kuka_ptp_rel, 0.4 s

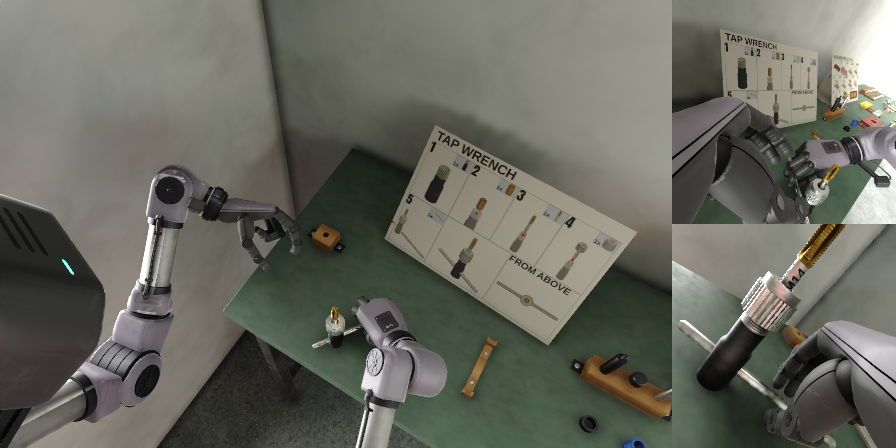R joints 4 4 107 42 -67 -44, 519 -171 30, 27 22 -94, 67 66 34, 21, tips 15 29 124, 22 64 125, 5 65 125, -11 40 66, -27 38 60. L joints 34 -9 93 57 -105 11, 527 -1 222, -53 -62 -58, -76 65 0, 44, tips 15 -17 124, 23 -76 125, 5 -76 125, -11 -40 66, -27 -38 59. Torso joints 509. Base. Camera 149 -241 1011, 51 17 -84, 30 -95 -2

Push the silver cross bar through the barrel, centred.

R: PTP_REL {A1 2.70, A2 3.19, A3 -4.02, A4 3.41, A5 1.33, A6 -0.58}
R: GRIP(20.8)
